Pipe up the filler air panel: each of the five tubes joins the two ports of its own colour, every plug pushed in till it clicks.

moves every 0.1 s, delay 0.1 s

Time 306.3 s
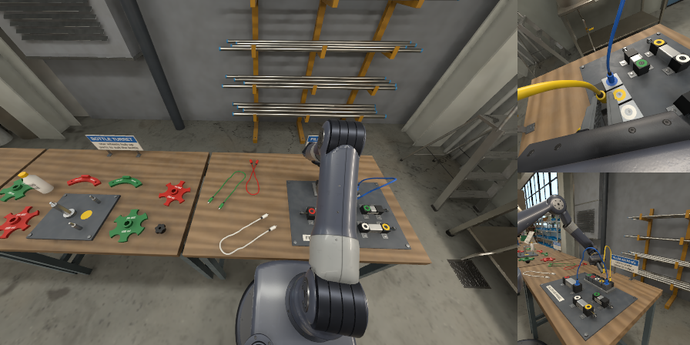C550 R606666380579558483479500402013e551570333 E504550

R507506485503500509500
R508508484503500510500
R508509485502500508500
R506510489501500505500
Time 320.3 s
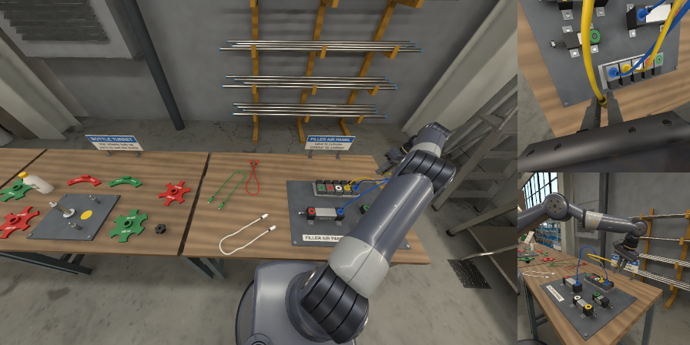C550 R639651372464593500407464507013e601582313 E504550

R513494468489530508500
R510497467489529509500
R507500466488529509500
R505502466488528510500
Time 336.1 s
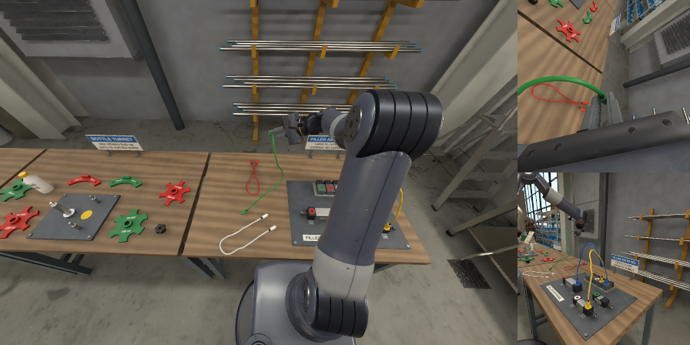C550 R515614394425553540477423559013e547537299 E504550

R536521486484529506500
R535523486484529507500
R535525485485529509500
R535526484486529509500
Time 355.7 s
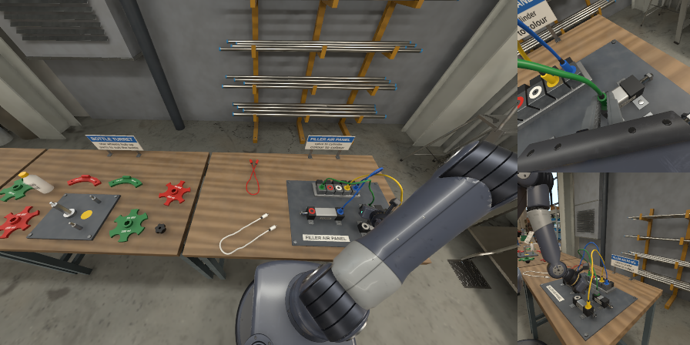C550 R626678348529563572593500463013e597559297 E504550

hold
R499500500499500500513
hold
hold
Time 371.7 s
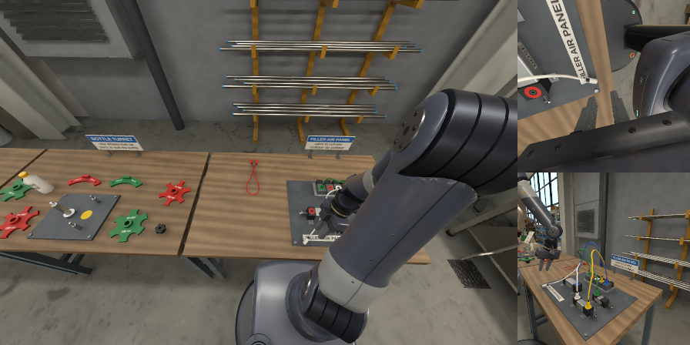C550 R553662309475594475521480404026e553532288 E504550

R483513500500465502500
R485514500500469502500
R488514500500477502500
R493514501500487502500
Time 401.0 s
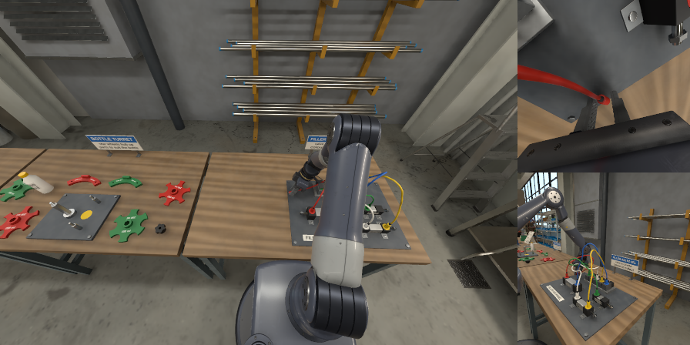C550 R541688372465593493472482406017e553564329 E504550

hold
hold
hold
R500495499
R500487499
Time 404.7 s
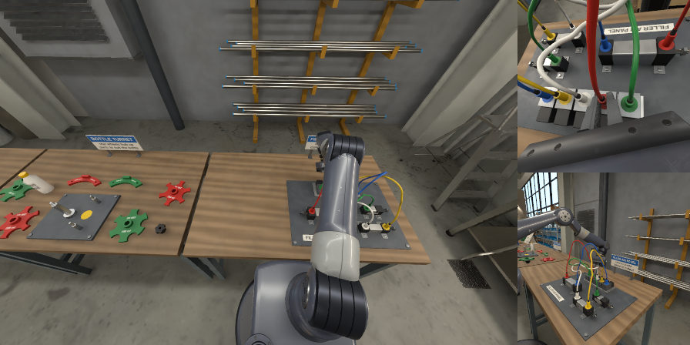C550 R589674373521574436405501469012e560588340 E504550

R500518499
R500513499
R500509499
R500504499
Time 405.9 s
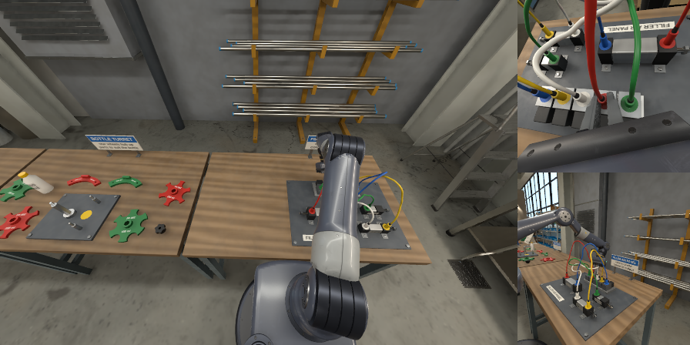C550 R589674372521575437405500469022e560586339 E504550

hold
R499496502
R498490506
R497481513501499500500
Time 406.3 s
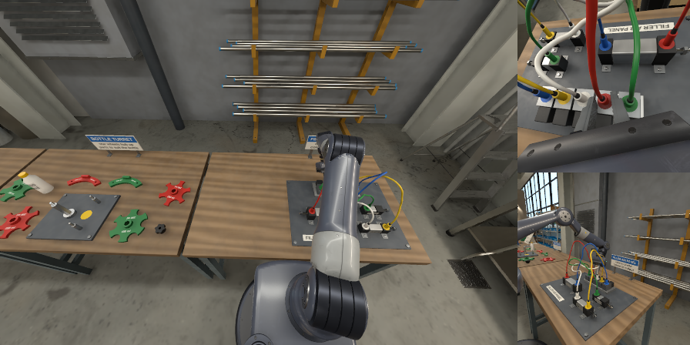C550 R588673373521575437405500469026e559586340 E504550

R496471522503497501500
R492466529504494502500
R485467532506491502500
R473474529508489503500
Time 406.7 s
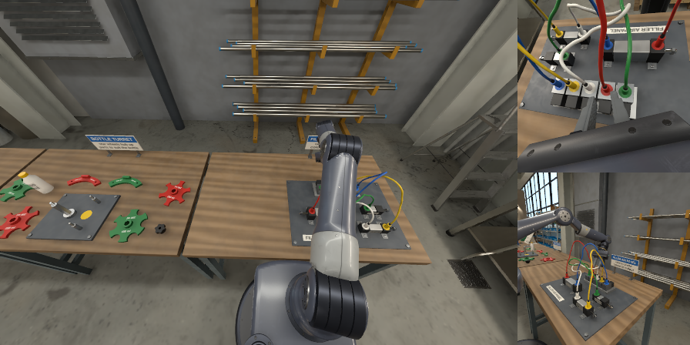C550 R585661384523578442407500463026e555586340 E504550

R459482520509488503500
R450489514510488504500
R446492510510488504500
R447494507509487505500
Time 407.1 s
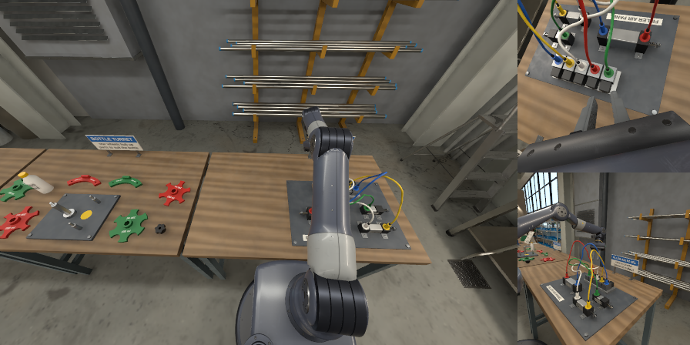C550 R567654393528587459416502446026e544575337 E504550

R446495505507486506500
R446497504506487505500
R446498502505487505500
R450498501504488505500
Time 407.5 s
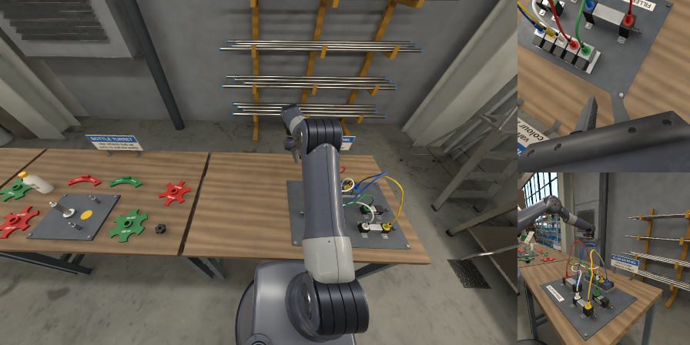C550 R543652396529592474428502430026e532567332 E504550

R455499500503490505500
R463499500502493504500
R474497501501495503500
R486497501
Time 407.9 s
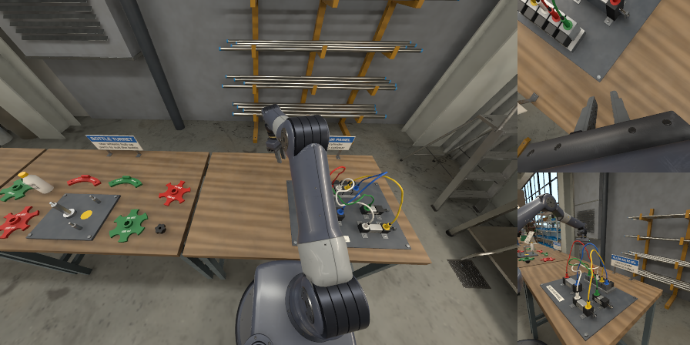C550 R524652396526595481439501421026e524566330 E504550

hold
hold
hold
hold
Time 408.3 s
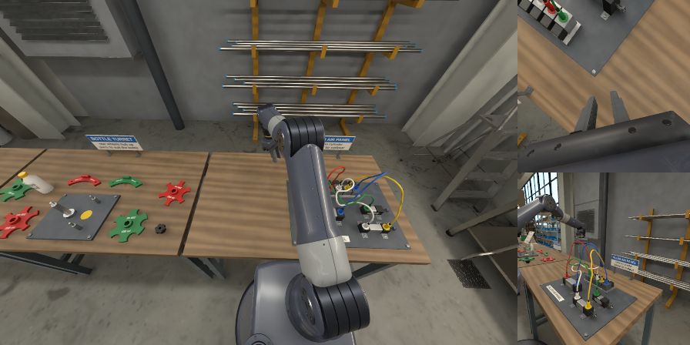C550 R522651396526595481440501420026e524566330 E504550

hold
hold
hold
hold
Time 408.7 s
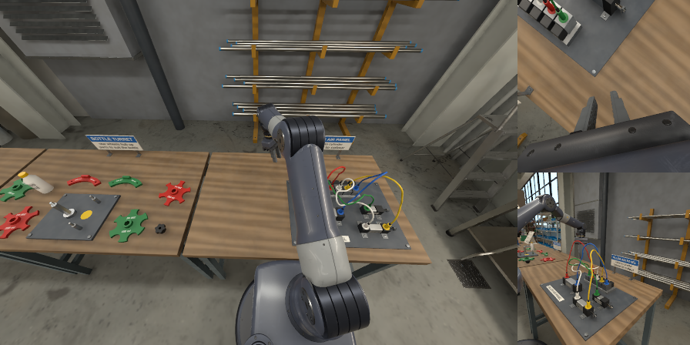C550 R522651396525595481439501420026e524566330 E504550

hold
hold
hold
hold
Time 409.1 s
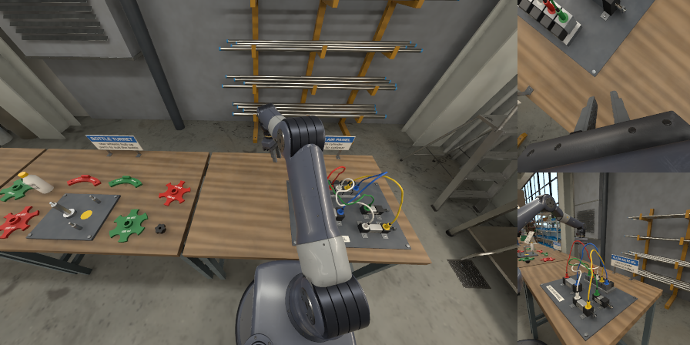C550 R522651396525595481439501420026e524566330 E504550

done
